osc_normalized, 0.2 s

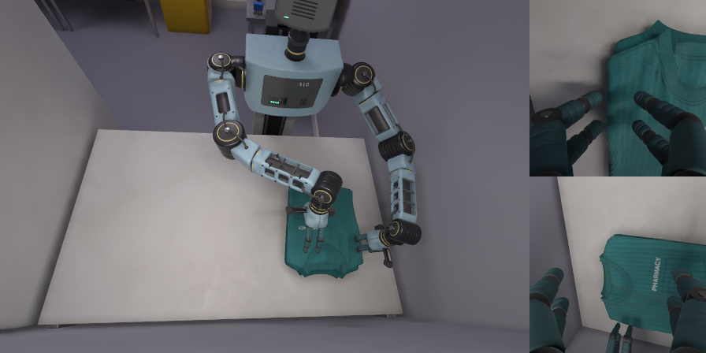R 570 59 252, 26 0 -97, -97 0 -26, 112, tips 19 -66 131, 19 66 131, -19 66 131, -19 -66 131. L 592 307 110, 0 -11 -99, 1 -99 11, 33, tips 19 25 131, 19 -24 131, -19 -24 131, -19 25 131. Base. Camera 767 -158 1056, -43 9 -90, 1 100 9

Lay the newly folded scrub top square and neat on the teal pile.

[0.000, 0.000, 0.000, 0.000, 0.000, 0.000, -1.00, 0.000, 0.000, 0.000, 0.000, 0.000, 0.000, 0.000, 0.000, 0.000, 0.000, 0.000, 0.000, 0.009, 0.007, -0.128, 0.000, 0.000, 0.000, 0.41, 0.000, 0.000, 0.000, 0.000, 0.000, 0.000, 0.000, 0.000, 0.000, 0.000, 0.000, 0.000, 0.000, 0.000, 0.000]
